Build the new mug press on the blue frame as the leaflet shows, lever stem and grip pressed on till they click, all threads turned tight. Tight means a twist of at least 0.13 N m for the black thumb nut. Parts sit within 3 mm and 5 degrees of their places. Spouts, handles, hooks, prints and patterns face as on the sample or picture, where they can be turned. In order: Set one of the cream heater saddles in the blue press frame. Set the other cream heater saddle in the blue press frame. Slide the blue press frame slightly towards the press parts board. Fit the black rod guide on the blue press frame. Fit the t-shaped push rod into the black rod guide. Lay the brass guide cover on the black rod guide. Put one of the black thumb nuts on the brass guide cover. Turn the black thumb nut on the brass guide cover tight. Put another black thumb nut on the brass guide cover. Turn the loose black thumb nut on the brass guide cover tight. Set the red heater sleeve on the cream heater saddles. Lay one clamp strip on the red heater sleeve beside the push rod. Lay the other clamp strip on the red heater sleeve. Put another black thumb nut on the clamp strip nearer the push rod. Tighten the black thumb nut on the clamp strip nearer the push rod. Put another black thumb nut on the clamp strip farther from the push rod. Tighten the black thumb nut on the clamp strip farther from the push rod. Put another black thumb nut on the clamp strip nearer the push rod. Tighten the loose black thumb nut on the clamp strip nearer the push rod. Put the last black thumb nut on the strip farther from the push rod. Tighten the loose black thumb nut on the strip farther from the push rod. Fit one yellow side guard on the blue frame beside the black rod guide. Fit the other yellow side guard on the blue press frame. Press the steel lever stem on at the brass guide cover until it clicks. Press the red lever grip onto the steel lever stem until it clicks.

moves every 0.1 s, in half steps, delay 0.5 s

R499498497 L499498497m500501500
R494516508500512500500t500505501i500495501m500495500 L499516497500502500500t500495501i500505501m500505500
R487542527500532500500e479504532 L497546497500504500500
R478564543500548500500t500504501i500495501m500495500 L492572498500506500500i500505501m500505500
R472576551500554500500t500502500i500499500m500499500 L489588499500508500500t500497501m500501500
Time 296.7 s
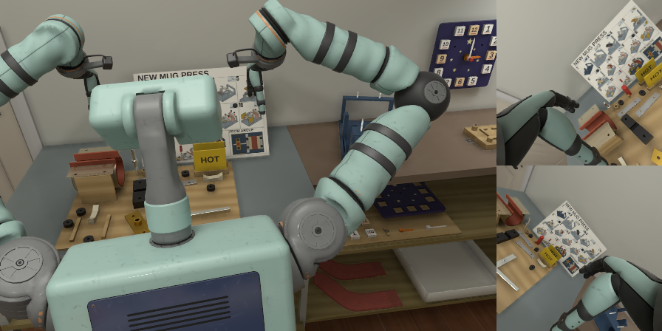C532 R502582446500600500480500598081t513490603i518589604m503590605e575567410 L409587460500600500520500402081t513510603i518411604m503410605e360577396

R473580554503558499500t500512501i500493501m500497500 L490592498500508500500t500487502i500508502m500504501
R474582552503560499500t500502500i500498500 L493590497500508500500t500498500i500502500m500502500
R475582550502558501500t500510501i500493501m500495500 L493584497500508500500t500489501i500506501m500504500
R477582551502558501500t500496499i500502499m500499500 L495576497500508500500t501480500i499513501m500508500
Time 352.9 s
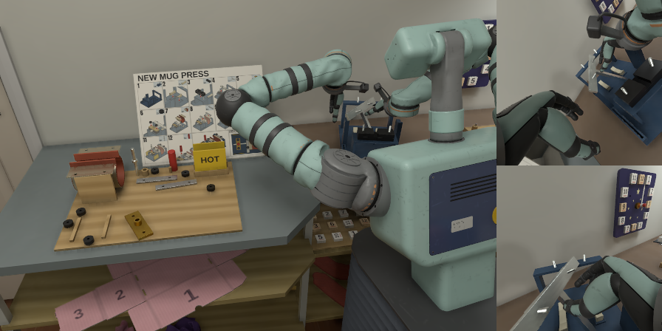C532 R598639548445564553569500573015t512520605i513559605m505537562e667573513 L561625517500600500482500402049t513491605i517430606m503430605e489594465

hold
hold
hold
Rt501506500i500495500
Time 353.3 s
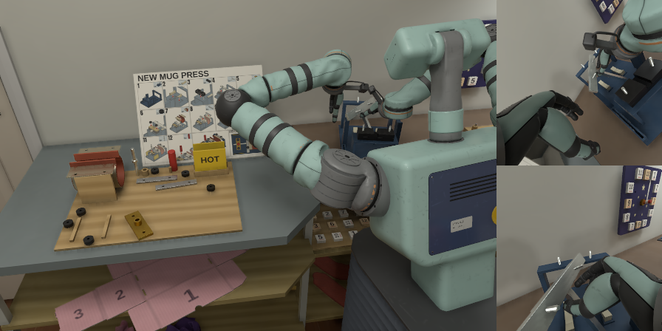C532 R595641551445564553569500573015t512520605i513559605m505537562e663574514 L561625517500600500482500402049t513491605i517430606m503430605e489594465

hold
Ri500495500
Rt500505500i500495500
Rt499505500i500495500
Rt499505500i500495500
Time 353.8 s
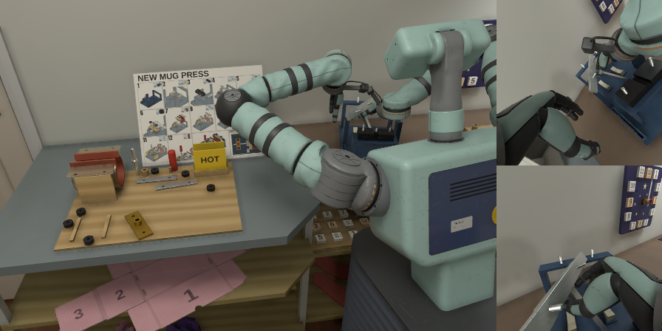C532 R594642551445564553569500573015t512520605i513559605m505537562e662574514 L561625517500600500482500402049t513491605i517430606m503430605e489594465

Rt500500499i501494500
Ri501494500
Rt501508498i501495498
Rt501518494i502487494m500500498
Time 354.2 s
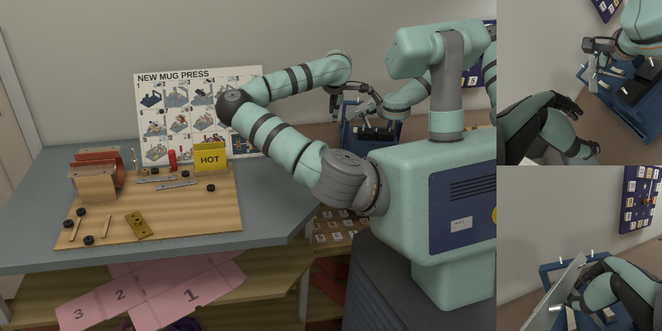C532 R594642551445564553569500573005t513527605i513552606m505537562e662574514 L561625517500600500482500402049t513491605i517430606m503430605e489594465

Rt503527490i504480490m500500497
Rt503527489i505478489
Rm500500497
Rm500500497
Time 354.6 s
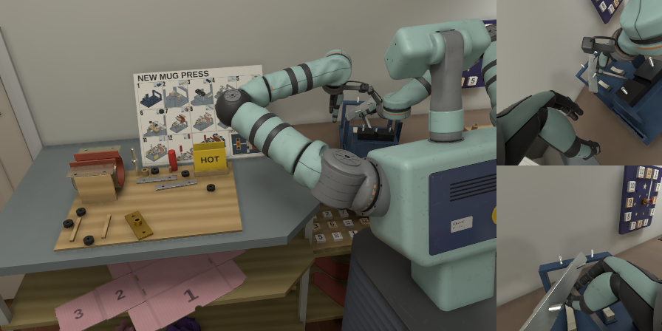C532 R594642551445564553569500573003t513526605i513548606m505537562e662574514 L561625517500600500482500402049t513491605i517430606m503430605e489594465

hold
Rm500500497
hold
R501488498
R501476498499502497500m500500498
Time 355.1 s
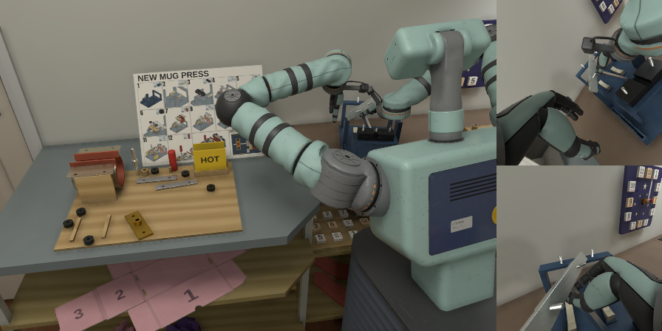C532 R594642551445564553569500573000t513530605i513548605m505537558e662574514 L561625517500600500482500402049t513491605i517430606m503430605e489594465

R501464498495502491500
R502460496487502481500
R503460495479504475500m500501498
R500466496475510473500
R499476497475514473500
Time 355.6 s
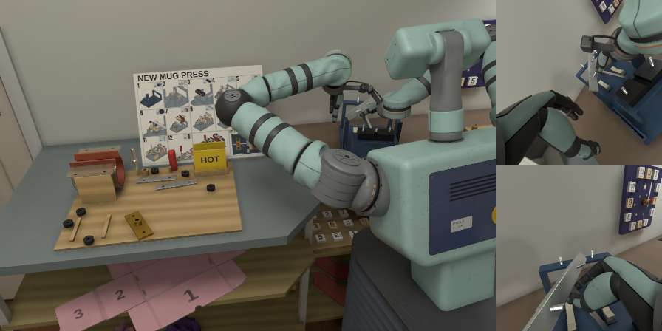C532 R594641551445565553569500572000t512530605i513548605m505537555e662574514 L561625517500600500482500402049t513491605i517430606m503430605e489594465

R498482495475516473500
R501486494474520475500
R500486496475522478500 L502496496
R502486496476524480500t507525489
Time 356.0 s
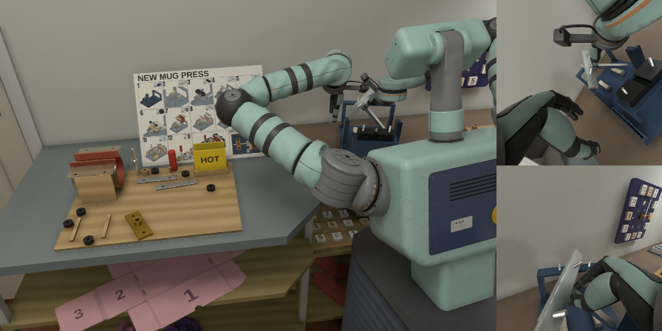C532 R595634551457578545571498570000t510530604i513548605m505538553e662568511 L561625517500600500482500402049t513491605i517430606m503430605e489594465

R502486496475524482500
R502488496474524484500
R503488497476528485500
R505488498475528486500
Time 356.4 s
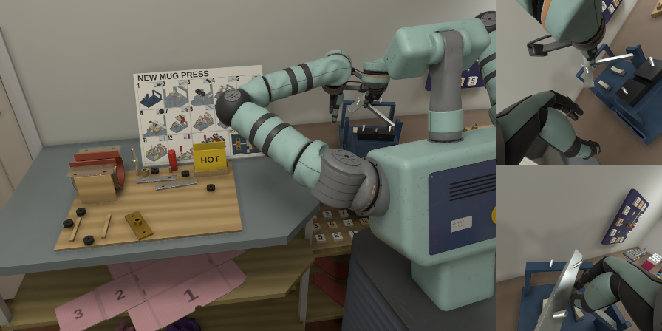C532 R595632550480593532580497560000t510530604i513548605m505538553e654564508 L561625517500600500482500402049t513491605i517430606m503430606e489594465

R504490500476528489500
R503490497478530490500
R505490494479534493500
R507492490484536497500
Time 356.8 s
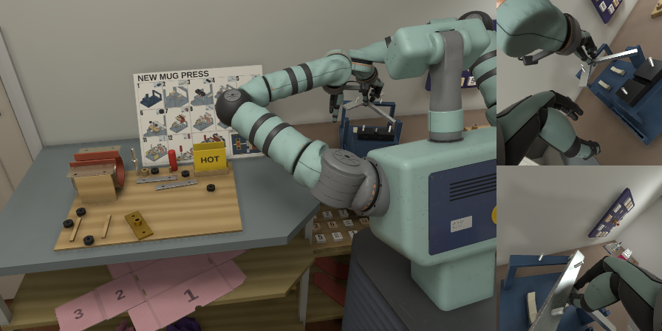C532 R596631549497599514589496544000t512530605i513548605m505538553e643563507 L561625517500600500482500402049t513491605i517430606m503430605e489594465

R508498484490536498500
R508502477495538497500
R506506472497538497500
R505506476499528497500
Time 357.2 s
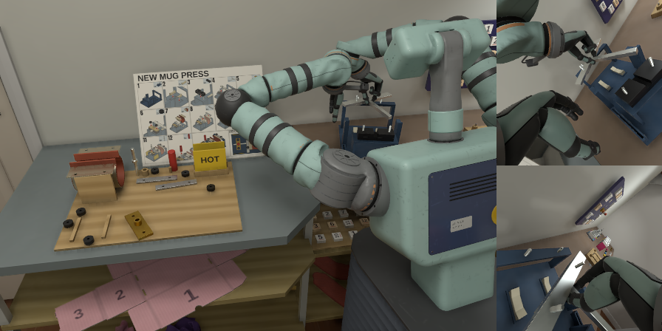C532 R597629548506600495597495523001t513530605i513548605m505538553e633566506 L561625517500600500482500402049t513491605i517430606m503430605e489594465

hold
hold
R503496497500500500500
hold
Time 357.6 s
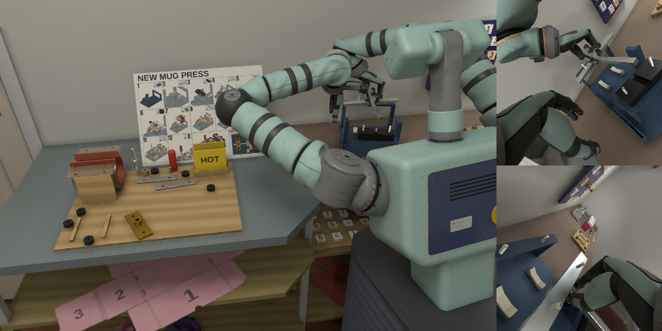C532 R598630544505599486600494495001t514530605i513548605m505538553e628569506 L561625517500600500482500402049t513491605i517430606m503430605e489594465

R503500488496500505500
R506508472487502509500
R508516468484502510500
R507524479487502509500
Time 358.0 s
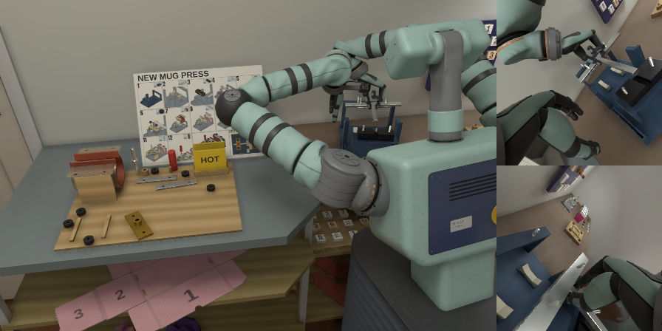C532 R598631542505599485599493486001t514530605i513548605m505538553e628570506 L561625517500600500482500402049t513491605i517430606m503430605e489594465

R504520491491500505500t502525489
R503506495
hold
R502494496
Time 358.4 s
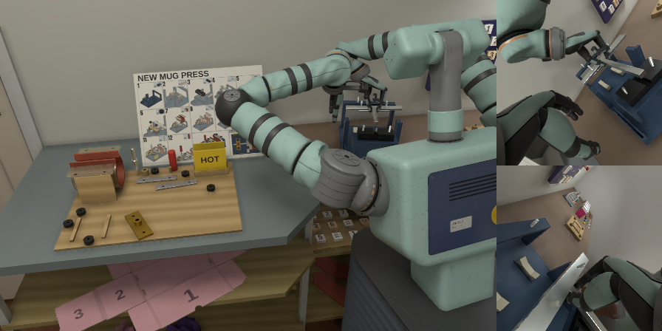C532 R598633539501598479599496486001t514530605i513548605m505538553e630570508 L561625516500600500482500402049t513491605i517430606m503430605e489594465

hold
hold
hold
R503496497
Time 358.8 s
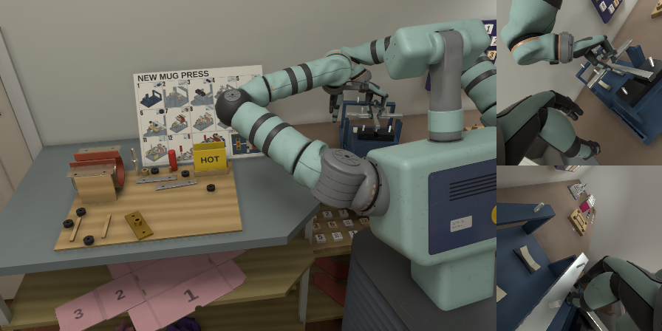C532 R598637537497597474599499486001t514530605i513548605m505538553e633572510 L561625517500600500482500402049t513491605i517430606m503430606e489594465

hold
hold
hold
R500502496504496502500
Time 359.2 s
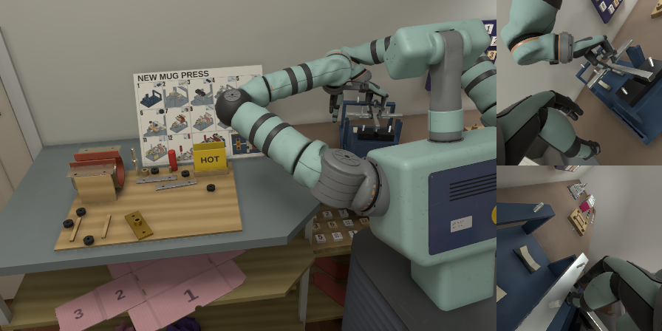C532 R598637537497597474599499486001t514530605i513548605m505538553e633572510 L561625517500600500482500402049t513491605i517430606m503430605e489594465

R498508495505490503500
R498506495
R499500493502498501500
R500498487t501524489i505477488
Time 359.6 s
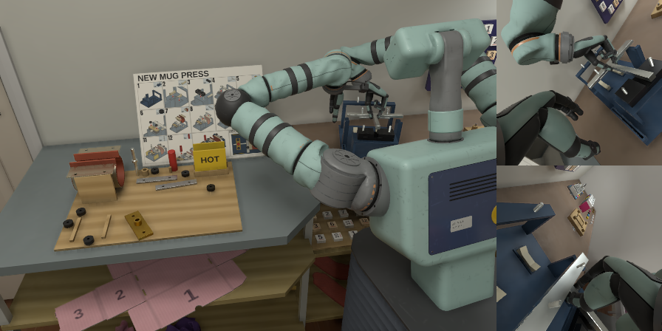C532 R598637537497597474599499486001t514530605i513548605m505538553e634572510 L561625517500600500482500402049t513491605i517430606m503430605e489594465

R501496483
R500494485
R501494489
R502498492506500501500
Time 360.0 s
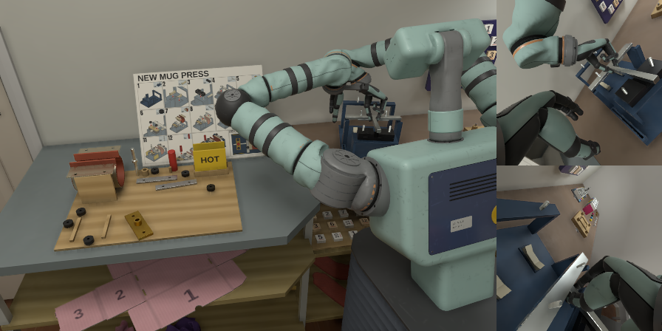C532 R598640536498597476599500490001t514530605i513548605m505538553e634573511 L561625517500600500482500402049t513491605i517430606m503430605e489594465

R502500492512500499500
R502500492513500500500
R502498492512500499500
R500500496507500499500
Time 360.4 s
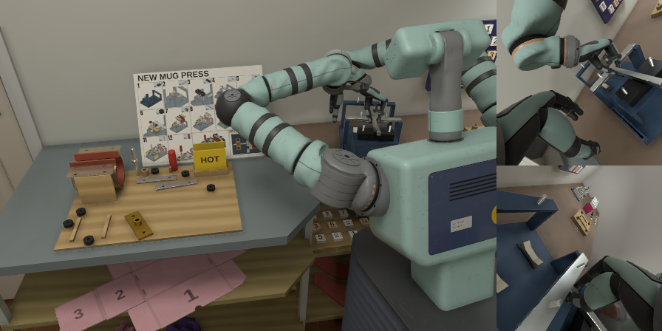C532 R597640534498597477600500490000t514530605i513548605m505538553e635572511 L561625517500600500482500402049t513491605i517430606m503430605e489594465

R501500498504500500500
hold
hold
R502498496t500518493i503482492
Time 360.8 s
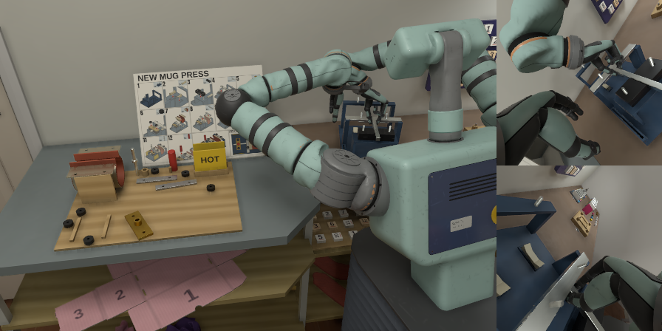C532 R597641534498599485600501490000t514530605i513548605m505538553e636572511 L561625517500600500482500402049t513491605i517430606m503430605e489594465

Rt500506498i501494498
Rt500499500i499500500
Rt499499500i497501500
R503498499t499498500i499502500
Rt499498500
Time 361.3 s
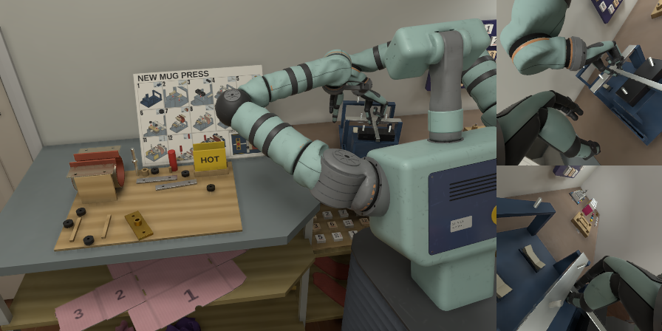C532 R597641534498599488600500490000t514530605i513548605m505538553e637572511 L561625516500600500482500402049t513491605i517430606m503430605e489594465

Rt499494499i499505499m500500501
Ri499506500m500500502
Rt499496500i499504500m500499506
Ri500502500m500497505
